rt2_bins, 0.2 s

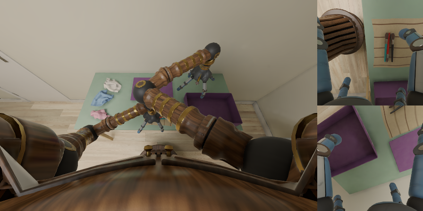R 610 -279 1145, 0 0 -100, 95 31 -1, 188, tips 0 -103 179, 143 0 161, 0 104 180, -146 0 157. L 386 41 983, 0 0 -100, 76 65 0, 187, tips 0 103 179, 142 0 161, 0 -104 180, -142 0 161. Base. Head 0 62. Camera 101 2 1786, 47 0 -89, 0 -100 0

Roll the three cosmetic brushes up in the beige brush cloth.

0 128 128 128 128 128 128 15 128 130 127 128 128 128 128 127 128 128 128 128 128 129 126 128 128 134 16 128 126 128 128 128 128 128 130 128 128 128 129 128 128 128 128 128
